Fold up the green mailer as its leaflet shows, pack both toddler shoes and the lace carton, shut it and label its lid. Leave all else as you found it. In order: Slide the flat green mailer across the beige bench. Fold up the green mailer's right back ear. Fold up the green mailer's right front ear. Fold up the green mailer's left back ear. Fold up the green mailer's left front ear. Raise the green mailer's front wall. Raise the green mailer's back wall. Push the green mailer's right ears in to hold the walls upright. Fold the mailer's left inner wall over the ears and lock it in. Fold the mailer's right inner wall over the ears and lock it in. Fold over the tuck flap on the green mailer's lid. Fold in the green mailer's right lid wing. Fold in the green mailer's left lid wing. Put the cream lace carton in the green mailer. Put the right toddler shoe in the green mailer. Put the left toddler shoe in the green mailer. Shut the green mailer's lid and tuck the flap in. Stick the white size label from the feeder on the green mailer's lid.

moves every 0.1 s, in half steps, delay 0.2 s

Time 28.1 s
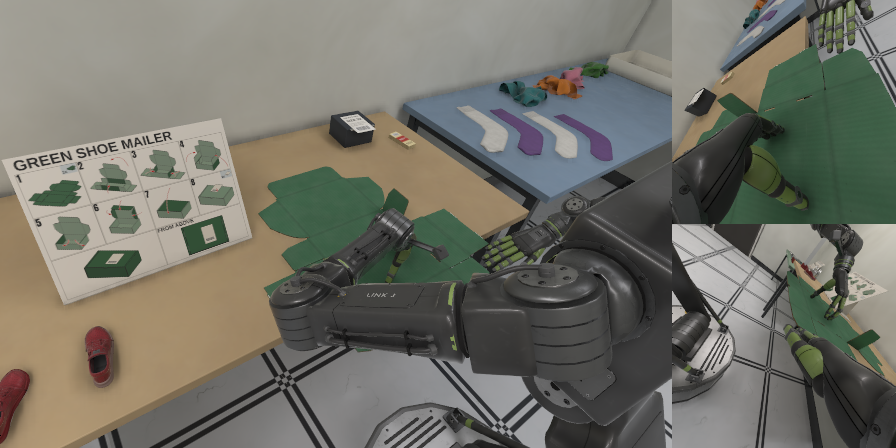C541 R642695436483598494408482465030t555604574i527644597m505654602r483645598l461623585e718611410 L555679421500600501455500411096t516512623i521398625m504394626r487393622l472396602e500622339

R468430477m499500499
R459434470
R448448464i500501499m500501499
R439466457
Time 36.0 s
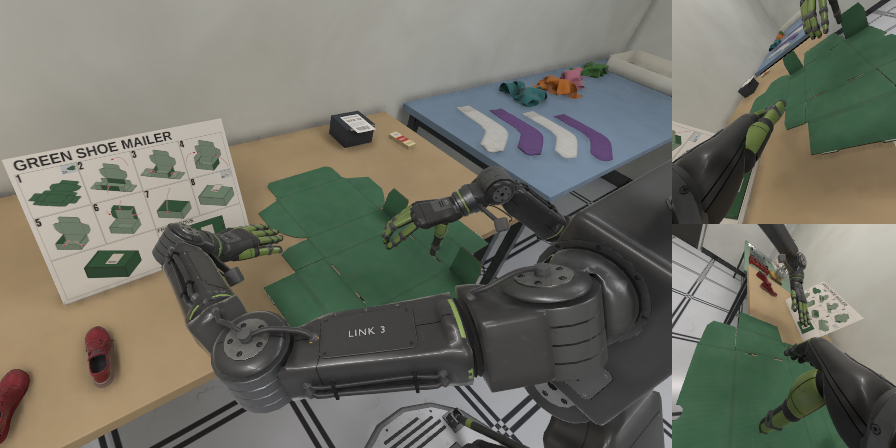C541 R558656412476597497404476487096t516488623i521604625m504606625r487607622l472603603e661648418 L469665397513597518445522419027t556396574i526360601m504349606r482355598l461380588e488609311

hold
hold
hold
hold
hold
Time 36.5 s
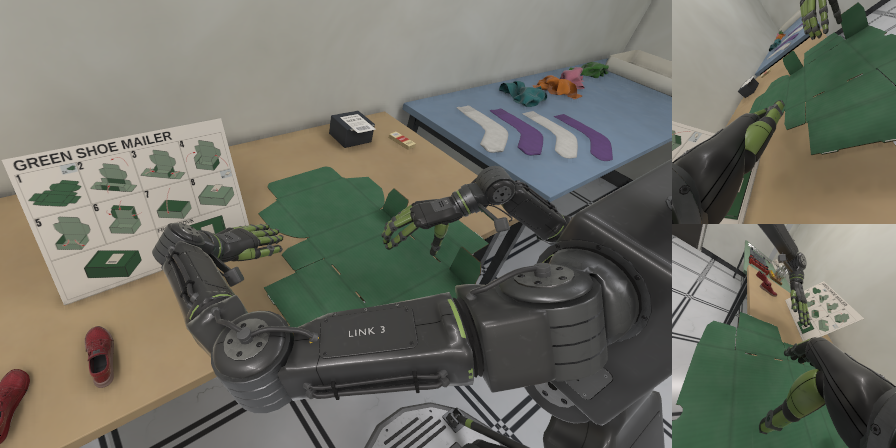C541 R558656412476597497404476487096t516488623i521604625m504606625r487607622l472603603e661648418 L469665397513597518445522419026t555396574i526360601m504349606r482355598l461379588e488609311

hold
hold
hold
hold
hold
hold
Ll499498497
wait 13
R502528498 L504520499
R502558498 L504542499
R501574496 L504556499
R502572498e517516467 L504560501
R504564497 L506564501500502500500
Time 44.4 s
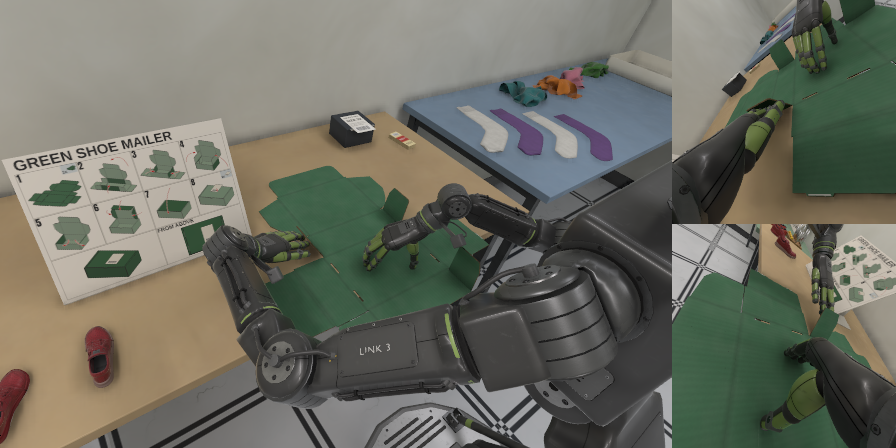C541 R552680420498600500401498487096t516491623i521604625m504608625r487607622l472603603e650649418 L485678409510598514444517419026t556396574i526359600m504349604r482355598l460379587e499629320

Rt500501500m500493502 L559520540m500498499
Rm500492502 L550534533m500499499
L540542524m501498499
L529544516
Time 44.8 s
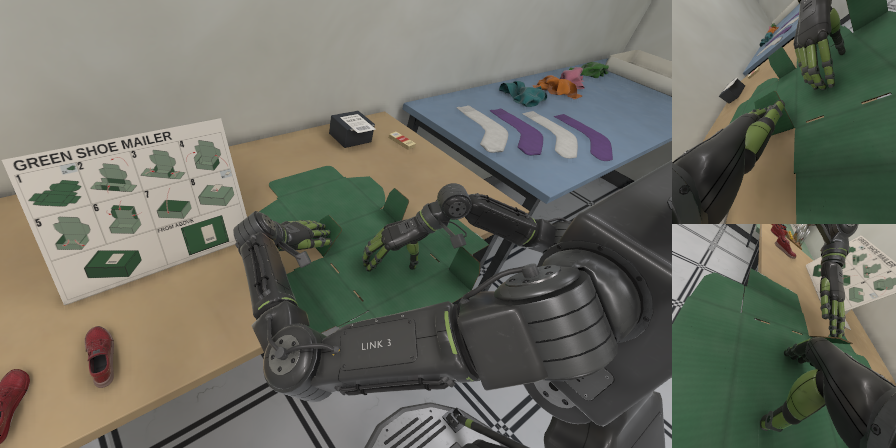C541 R552680420498600500401498487096t516491623i521604625m504608625r487607622l472603603e650649418 L497678418510598514444517419027t556396574i527359600m504348603r482355598l460379588e501631324

L518540509m501498498
L509522505m500501501
L497496496i500498497m500502503
Rm501491501 L479464483i500498497m500500499
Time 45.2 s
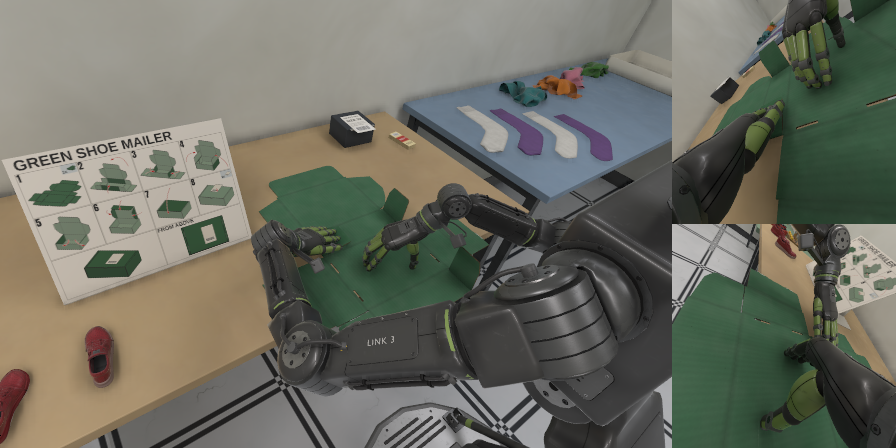C541 R552680420498600500401498487096t516491623i521604625m504607625r487607622l472603603e650649418 L503687423510598514444517419029t555396574i527359600m505345601r482355598l460379588e506635328

L459440468498502502500i500499499m500503503
L441442448i500499499m500501500
Rm500490502 L436462427498504500500m500500499
R510518498501500492500m500490503 L438476412i500499498m500499498
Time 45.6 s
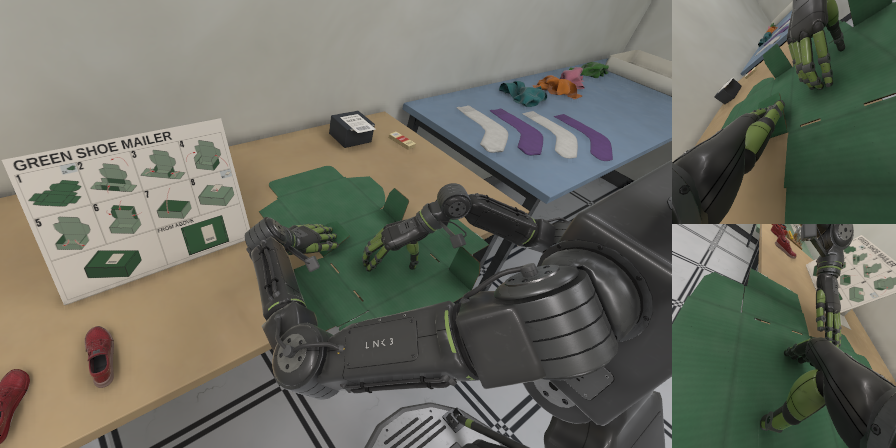C541 R552680420498600500401498487096t516491623i521604625m504607625r487607622l472603603e650649418 L499681419510598515444518419028t555396574i526359600m505347602r482355598l460379588e503633325

L453486406500504500500m500499499
L484496399500504500500
Rt499502500 L510502395500504500500i500499499
L528506394i500499499
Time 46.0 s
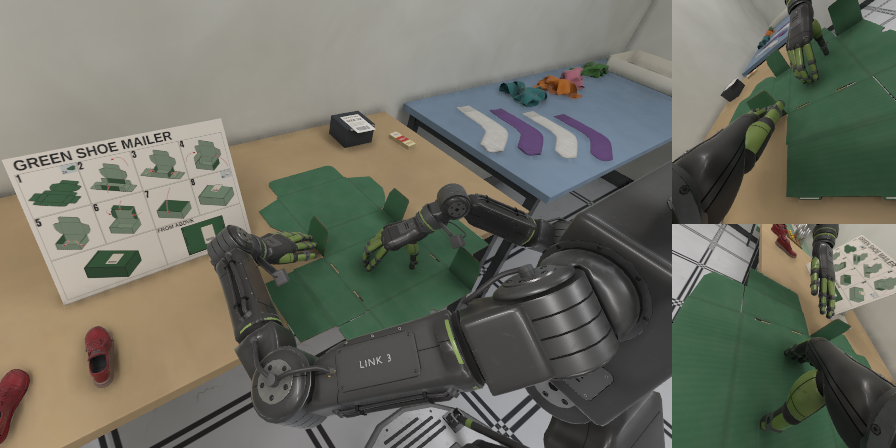C541 R552680420498600501401498487096t516491623i521604625m504607625r487607622l472603603e650649418 L486675401510598514442517421028t555396574i526359600m505347601r482355598l460379587e498628311

L536510395498504498500
Rt499501500 L541512397i500499498e509454401
Rm501490503 L539510399500502500500i500498497
Rm501489503 L539510399500502500500
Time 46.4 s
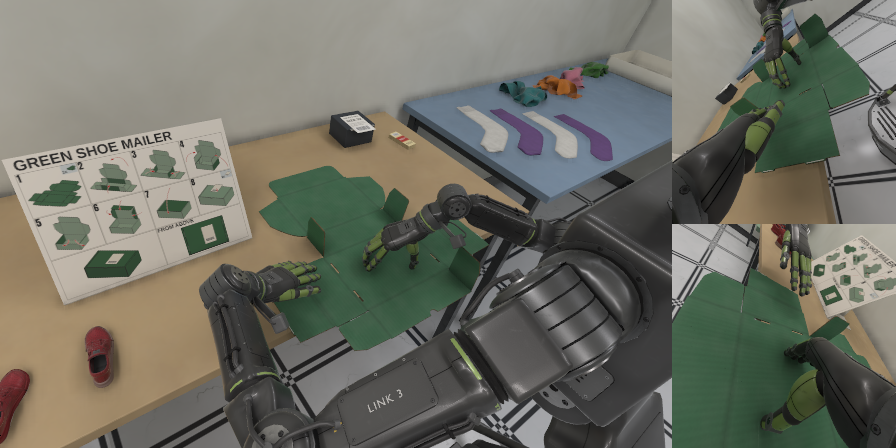C541 R552680420498600501401498487096t515491623i521604625m504607625r487607622l472603603e650649418 L491677378510599514440517422028t555396574i526359600m505347602r482355598l460379587e499624288

L539514401500504498500
Rt500501501 L540522403e500412447
L543536410e490410471
L540562433498502500500e502472486
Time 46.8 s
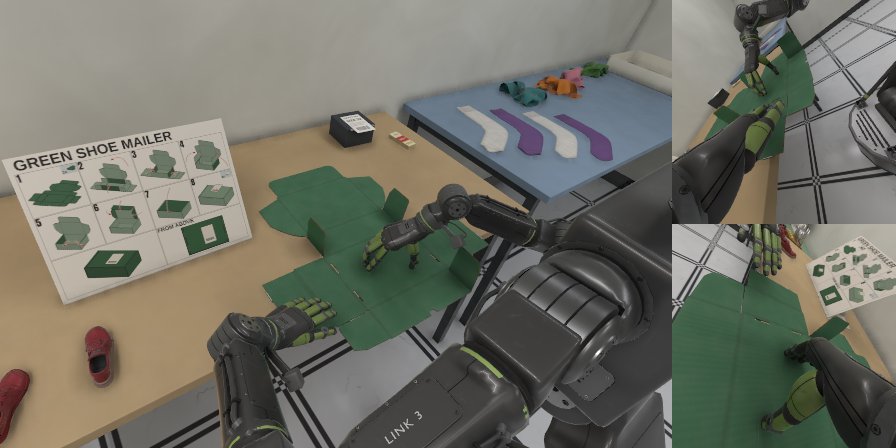C541 R552680420497600501401498487096t515492623i521604625m504607625r487607622l472603603e650649418 L499680357510598514438518424029t555396574i526357597m505347602r482355598l460379587e502609269

Rt501500500 L543576463
Rt501500500 L555548504
L563508531
L548466533
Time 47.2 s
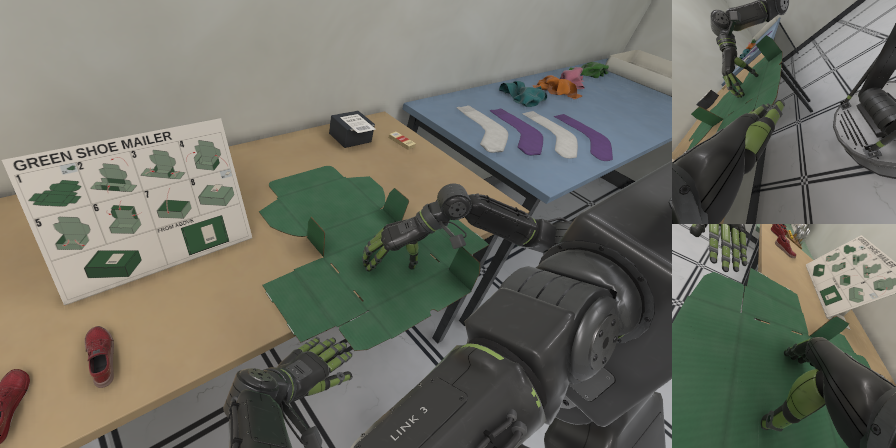C541 R552680420498600501401498487096t515492623i521604625m504607625r487607622l472603603e650649418 L508692342511598514437517424029t555396574i526357597m505347602r482355598l460379587e503602264

L532438523
L532426523
Rm501489502 L541430530
L550448539m500499499
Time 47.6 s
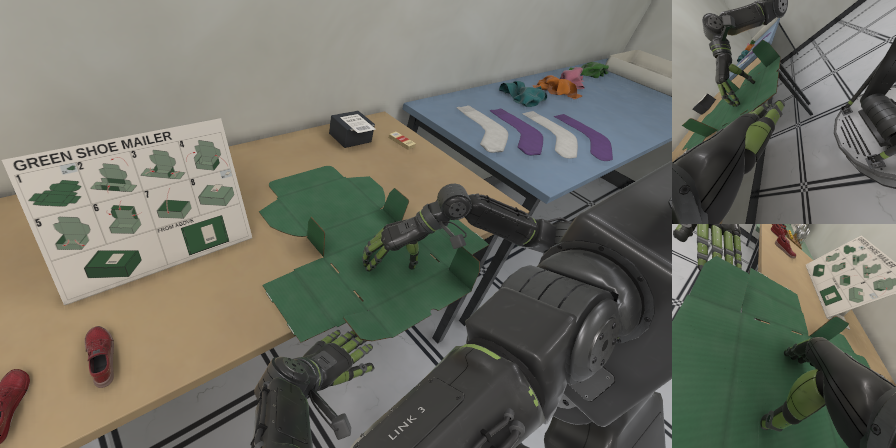C541 R552680420498600501401498487096t515492623i521604625m504607625r487607622l472603603e650649418 L518687348510599513437517424029t555396574i526357597m504347603r482355598l460379587e501600266

L560468545
Rm501488502 L566490548
L566510547m500497497
L557530542
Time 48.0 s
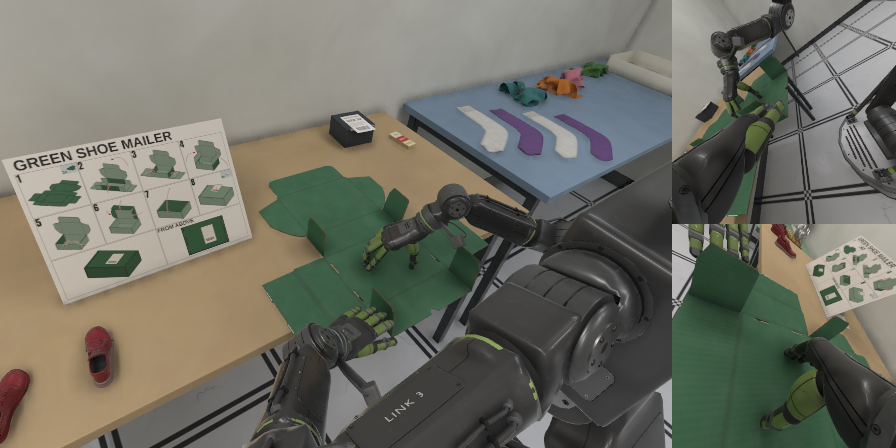C541 R552680420498600501401498487096t516492623i521604625m504607625r487607622l472603603e650649418 L528676355510599513437516424028t555396574i526357597m504348604r482355598l460379587e499597268

L548544535
L532552523
L520548513m500499499
L509526505
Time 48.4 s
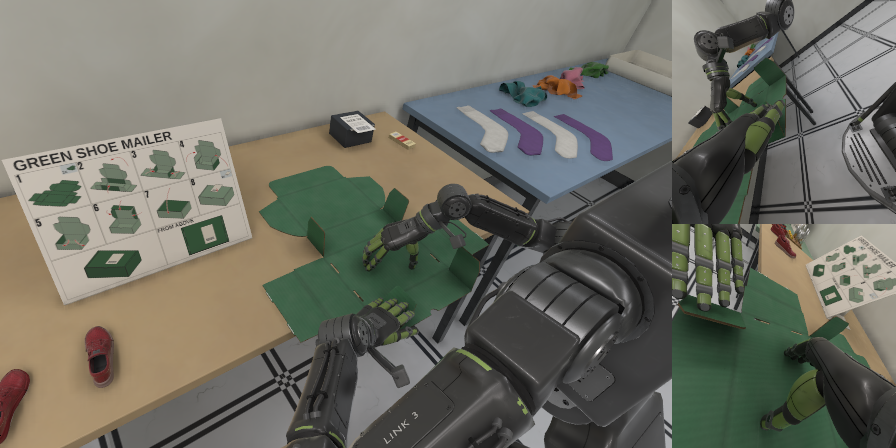C541 R552680420498600501401498487096t516492623i521604625m504607625r487607622l472603603e650649418 L541682364511599513437517424030t555396574i526357597m504345601r482355598l460379587e505617271

L504508501
Lm501500500
Rt501500500 L500500500500500500500
Lm501501501
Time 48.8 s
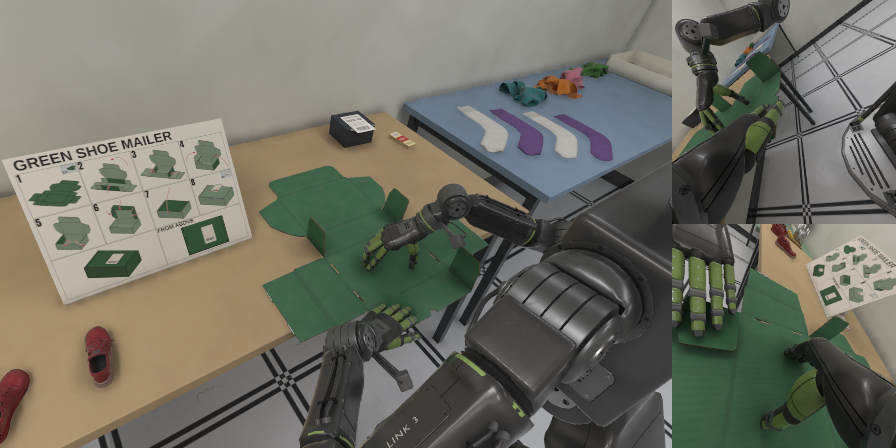C541 R552680420498600501401498487096t516492623i521604625m504607625r487607622l472603603e650649418 L543689365511599513437517424030t555396574i526357597m504344599r482355598l460379587e508624272

hold
L502498502
Lm500502503
Rm500488502 Lm500503504
Lm500505505
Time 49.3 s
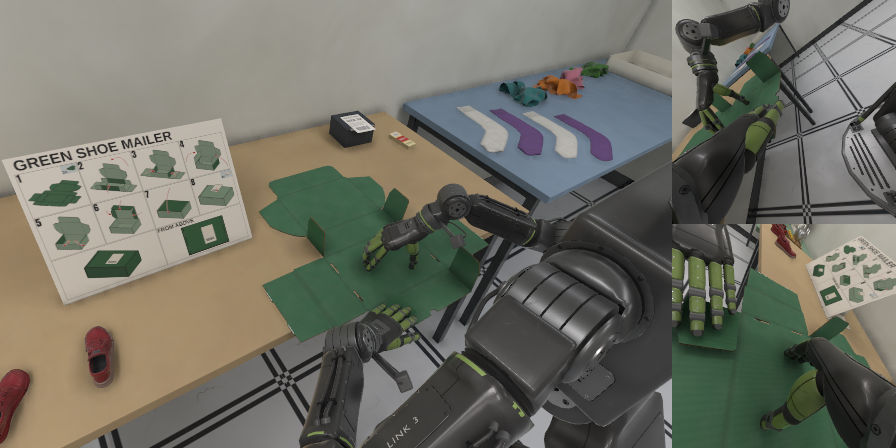C541 R552680420497600501401498487096t516492623i521604625m504607625r487607622l472603603e650649418 L543689365511598513437517424030t555396574i526357597m505344599r482355598l460378587e508623272

hold
hold
L500500500
Lm500503503
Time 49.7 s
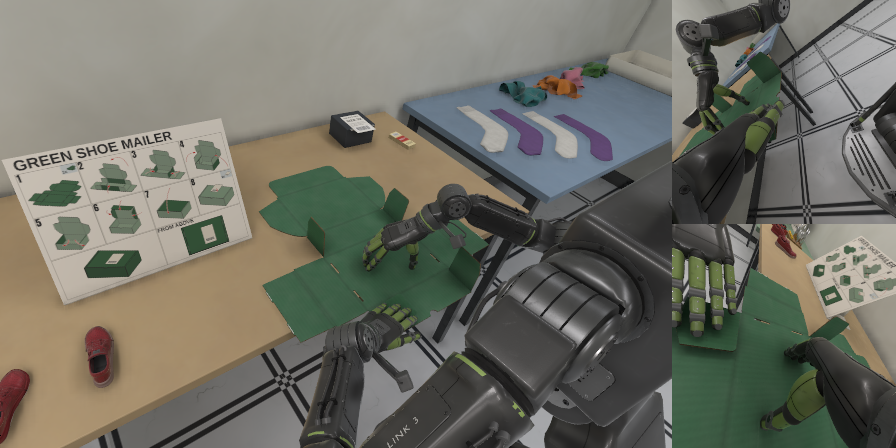C541 R552680420498600501401498487096t516492623i521604625m504606625r487607622l472603603e650649418 L543689365511598513437518424029t555396574i526357597m505346602r482355598l460378587e508623272

hold
Le515514494
Rm501488502 L500500502e532528487
Le542536485
Rt500501500 Lm499502502e547538487
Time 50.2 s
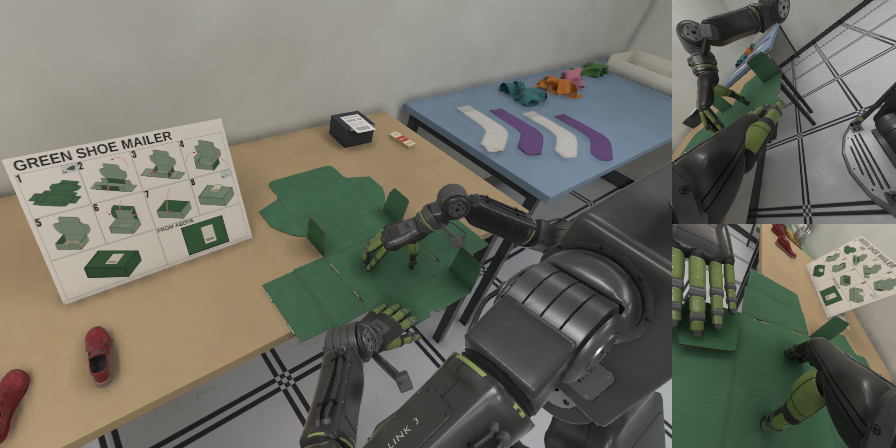C541 R552680420498600501401498487096t516491623i521604625m504606625r487607622l472603603e650649418 L543689365511598514437518424029t555396574i526357597m505347602r482355598l460378587e509624272

Ll500498497e551540490
L500500500m499502503e549538492
Le532524497
hold
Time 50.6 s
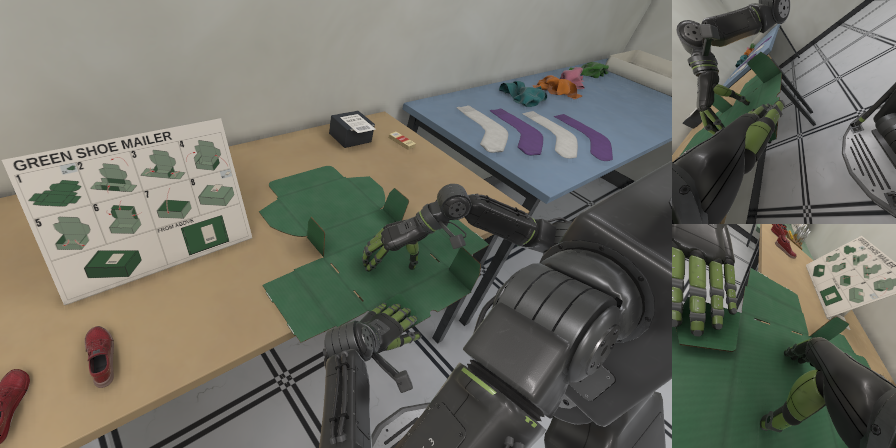C541 R552680420498600501401498487096t516492623i521604625m504607625r487607622l472603603e650649418 L543689365512598514437518425028t555396574i526357597m505348602r482355598l460378587e519632269

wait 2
Rm501488503
L500500502
L502490498498496502500m500502502
L507460481498490502500
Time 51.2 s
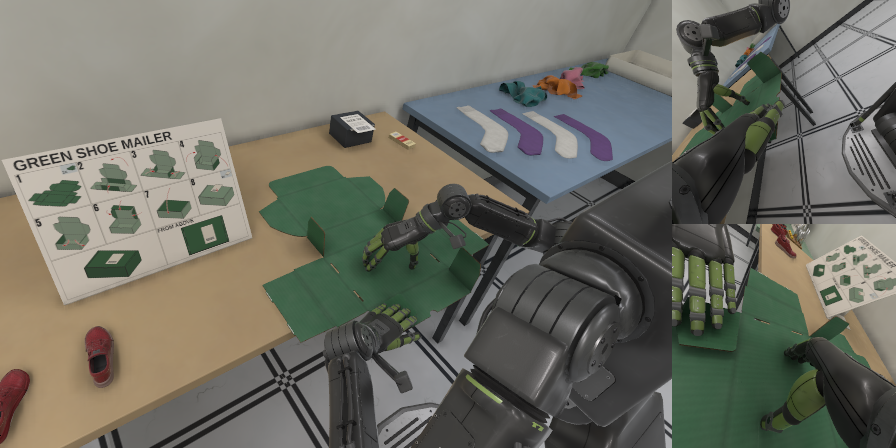C541 R552680420498600501401498487096t515491623i521604625m504607625r487607622l472603603e650649418 L543689365512598514437518425029t555396574i526357597m504347603r482355598l460379587e523635269

L518442461500484500500m500501501
Rm501488502 L542460443502480498500m500499499
L563492438504478497500m500498498e571460420
L575522446504476497500e605482431
